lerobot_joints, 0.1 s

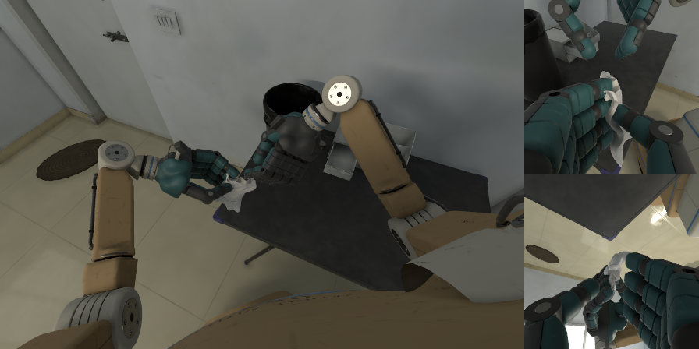R joints 13 26 115 67 -101 -139, 446 -162 996, 11 62 -78, -99 16 -1, 35, tips 0 -32 179, 43 30 183, 14 30 183, -14 30 183, -43 30 183. L joints 25 -2 80 62 -102 8, 466 -53 944, -22 -84 -49, -97 25 -1, 0, tips 0 14 180, 43 -9 184, 14 -9 184, -14 -9 184, -43 -9 184. Torso joints 599. Camera 88 -28 1488, 55 -20 -81, -35 -94 0
{"right_j1.pos": 13.4, "right_j2.pos": 26.4, "right_j3.pos": 115.2, "right_j4.pos": 67.1, "right_j5.pos": -101.4, "right_j6.pos": -139.2, "right_grip.pos": 23, "right_thumb_x.pos": 0.0, "right_thumb_y.pos": -31.6, "right_thumb_z.pos": 179.5, "right_index_x.pos": 42.7, "right_index_y.pos": 29.7, "right_index_z.pos": 183.4, "right_middle_x.pos": 14.2, "right_middle_y.pos": 29.7, "right_middle_z.pos": 183.4, "right_ring_x.pos": -14.2, "right_ring_y.pos": 29.7, "right_ring_z.pos": 183.4, "right_little_x.pos": -42.7, "right_little_y.pos": 29.7, "right_little_z.pos": 183.4, "left_j1.pos": 24.6, "left_j2.pos": -2.0, "left_j3.pos": 80.3, "left_j4.pos": 61.8, "left_j5.pos": -102.1, "left_j6.pos": 8.1, "left_grip.pos": 0, "left_thumb_x.pos": 0.0, "left_thumb_y.pos": 13.5, "left_thumb_z.pos": 179.7, "left_index_x.pos": 42.7, "left_index_y.pos": -8.9, "left_index_z.pos": 184.1, "left_middle_x.pos": 14.2, "left_middle_y.pos": -9.0, "left_middle_z.pos": 184.1, "left_ring_x.pos": -14.2, "left_ring_y.pos": -9.0, "left_ring_z.pos": 184.1, "left_little_x.pos": -42.7, "left_little_y.pos": -8.8, "left_little_z.pos": 184.1, "t1.pos": 599.0}

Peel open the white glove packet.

{"right_j1.pos": 14.4, "right_j2.pos": 23.5, "right_j3.pos": 115.1, "right_j4.pos": 63.8, "right_j5.pos": -104.4, "right_j6.pos": -140.0, "right_grip.pos": 23, "right_thumb_x.pos": 0.0, "right_thumb_y.pos": -33.6, "right_thumb_z.pos": 180.5, "right_index_x.pos": 42.7, "right_index_y.pos": 29.9, "right_index_z.pos": 184.0, "right_middle_x.pos": 14.2, "right_middle_y.pos": 29.9, "right_middle_z.pos": 184.0, "right_ring_x.pos": -14.2, "right_ring_y.pos": 29.9, "right_ring_z.pos": 184.0, "right_little_x.pos": -42.7, "right_little_y.pos": 29.9, "right_little_z.pos": 184.0, "left_j1.pos": 24.9, "left_j2.pos": -3.0, "left_j3.pos": 82.6, "left_j4.pos": 57.8, "left_j5.pos": -103.8, "left_j6.pos": 9.9, "left_grip.pos": 0, "left_thumb_x.pos": 0.0, "left_thumb_y.pos": -12.4, "left_thumb_z.pos": 166.7, "left_index_x.pos": 42.7, "left_index_y.pos": 3.9, "left_index_z.pos": 178.2, "left_middle_x.pos": 14.2, "left_middle_y.pos": 3.9, "left_middle_z.pos": 178.2, "left_ring_x.pos": -14.2, "left_ring_y.pos": 3.9, "left_ring_z.pos": 178.2, "left_little_x.pos": -42.7, "left_little_y.pos": 4.0, "left_little_z.pos": 178.2, "t1.pos": 599.0}
